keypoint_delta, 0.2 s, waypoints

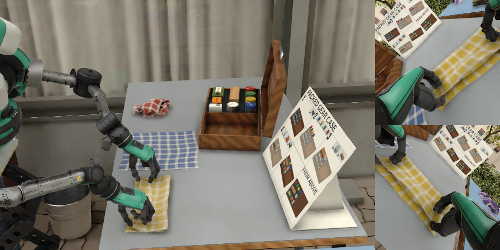R -174 862 1068, 4 100 1, 97 -4 26, 26, tips 15 26 124, 23 67 125, 6 68 125, -10 40 66, -22 39 60. L -170 862 1288, 1 100 0, -99 1 13, 27, tips 15 -26 125, 24 -68 125, 6 -68 125, -10 -40 66, -22 -39 60. Base. Camera 1702, -1 46 89, 100 3 0

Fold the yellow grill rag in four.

R500502500496501499505501501t500500500m500500500r500500500l500500500 L500501500505501499496501500t500500500i500499500m500500500r500500500l501500500 B500500500
